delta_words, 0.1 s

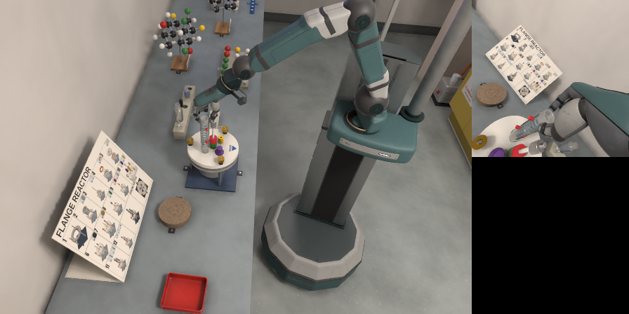R -60 862 940, -6 100 1, -99 -5 -10, 10, tips 15 30 124, 16 65 126, 7 45 63. Base. Camera 1173, 4 74 67, 100 -5 0

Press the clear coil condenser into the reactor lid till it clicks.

R away 2 tipnear 6 cw 7 close 10t502519494i503480493m500500500 B500500500
